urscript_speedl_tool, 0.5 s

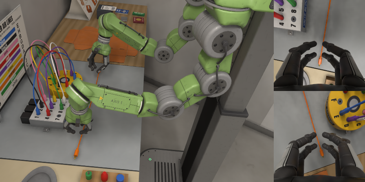R -145 760 1061, -21 96 -20, -95 -15 28, 14, tips 19 -15 146, 18 16 146, -18 15 147, -18 -15 146. L -169 762 653, -14 96 24, 99 13 7, 14, tips 18 15 146, 18 -15 146, -18 -15 146, -18 15 146. Base. Camera 839, 6 64 76, 100 -9 0

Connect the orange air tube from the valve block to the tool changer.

speedl(in_tool([-0.033, -0.008, 0.045, 0.29, -0.37, -0.37]), a=5) # right
rq_move(226) # right
set_thumb([0.000, 0.000, 0.000]) # right
set_index([0.000, 0.000, 0.000]) # right
set_middle([0.000, 0.000, 0.000]) # right
set_ring([0.000, 0.000, 0.000]) # right
speedl(in_tool([-0.016, 0.017, 0.045, -0.22, -0.39, 0.20]), a=5) # left
rq_move(228) # left
set_thumb([0.000, 0.000, 0.000]) # left
set_index([0.000, 0.000, 0.000]) # left
set_middle([0.000, 0.000, 0.000]) # left
set_ring([0.000, 0.000, 0.000]) # left
set_base([0.000, 0.000, 0.000])
